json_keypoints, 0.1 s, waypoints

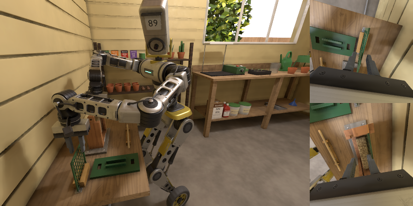R 431 -6 182, 11 -3 -99, 95 -30 11, 34. L 541 211 144, 2 -1 -100, 95 -30 2, 30. Base. Camera 493 750 514, -46 -81 -37, -87 49 -1
{"right": {"points": [417.8, -1.9, 301.2, 405.2, 2.0, 178.9, 456.0, -14.2, 185.0]}, "left": {"points": [539.3, 212.4, 264.4, 565.1, 203.9, 144.8, 517.4, 218.9, 143.9]}, "base": [0.0, 0.0, 0.000]}

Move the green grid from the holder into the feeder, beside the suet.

{"right": {"points": [381.4, -13.9, 293.3, 370.7, -10.9, 171.2, 417.9, -25.4, 176.8]}, "left": {"points": [538.0, 212.6, 262.6, 553.4, 207.4, 143.0, 529.3, 215.2, 142.2]}, "base": [-0.2, 0.0, 0.000]}
